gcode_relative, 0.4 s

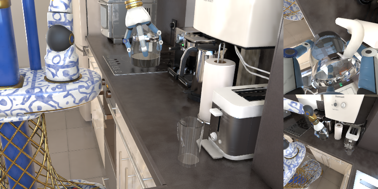R 342 -288 253, 22 -22 -95, 66 -68 31, 98, tips 0 -60 147, 48 27 147, -48 27 146. Camera 54 -1245 495, 26 89 -38, 96 -27 2

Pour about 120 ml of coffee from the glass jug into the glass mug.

G91 G1 X-16.5 Y-34.2 Z31.8 A1.7 B4.8 C15.2 S82.5
